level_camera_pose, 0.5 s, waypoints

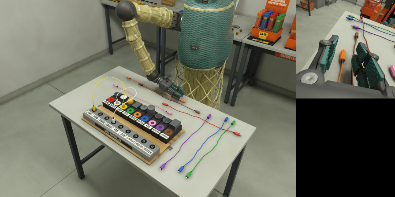R 200 983 1345, 77 31 -56, -59 0 -81, 42. Base. Camera 1034, -1 60 80, 100 1 0
R550746586577531444441500419042 B500500500

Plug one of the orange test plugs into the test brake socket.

hold
